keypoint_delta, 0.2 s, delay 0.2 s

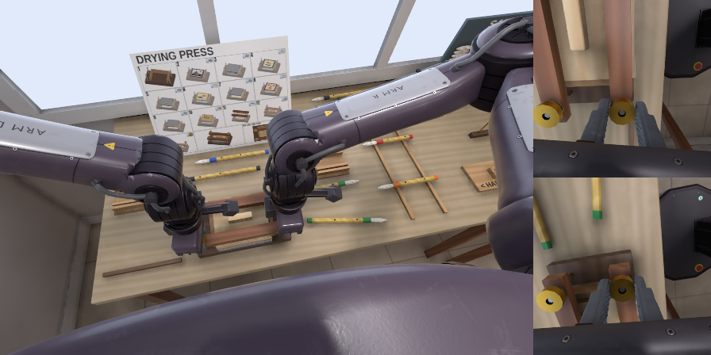R 41 579 222, 0 100 0, 12 0 -99, 28. L -152 581 183, 0 100 0, 7 0 -100, 30. Base. Head -12 59. Camera 1455, 0 86 51, 100 0 0

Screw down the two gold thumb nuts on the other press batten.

R499500501512500490487500510 L498500500489499512513500487 B500500500 E501499
